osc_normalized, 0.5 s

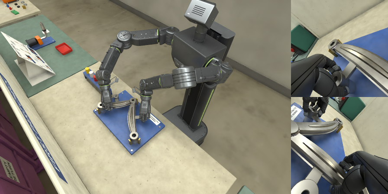R 615 -111 67, 2 1 -100, 38 92 2, 33, tips 13 17 104, 18 64 105, 4 61 105, -10 60 102, -23 59 92. L 490 73 69, 2 2 -100, -65 -76 -3, 26, tips 13 -20 104, 18 -58 105, 3 -59 105, -10 -53 102, -23 -54 92. Base. Camera 804 594 991, -35 -53 -77, -84 55 -1

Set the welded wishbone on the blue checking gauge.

[0.002, 0.005, 0.006, 0.000, 0.000, 0.000, -0.14, -0.001, -0.152, 0.025, 0.005, 0.108, 0.012, -0.001, 0.080, 0.012, 0.002, 0.077, 0.005, -0.001, 0.056, 0.000, 0.000, 0.000, 0.005, 0.000, 0.000, 0.000, 0.03, -0.012, 0.177, 0.039, 0.008, -0.122, 0.026, -0.002, -0.094, 0.020, 0.000, -0.058, 0.000, -0.001, -0.056, 0.000, 0.000, 0.000, 0.000]
